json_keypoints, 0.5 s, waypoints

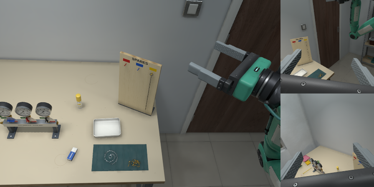R 452 -466 683, 99 -13 -7, -13 -99 -4, 110. L 560 24 512, -18 -98 -7, -95 19 -24, 110. Camera 371 -8 1034, 31 -58 -75, -83 -55 9
{"right": {"points": [333.2, -451.2, 691.8, 460.3, -401.8, 686.1, 443.6, -530.6, 680.3]}, "left": {"points": [582.0, 141.5, 520.1, 498.6, 36.3, 495.8, 622.2, 11.3, 527.3]}}

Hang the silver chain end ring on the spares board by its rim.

{"right": {"points": [333.9, -450.7, 655.6, 461.0, -401.4, 650.0, 444.3, -530.2, 644.2]}, "left": {"points": [581.9, 140.8, 483.9, 498.4, 35.6, 459.6, 622.0, 10.5, 491.2]}}
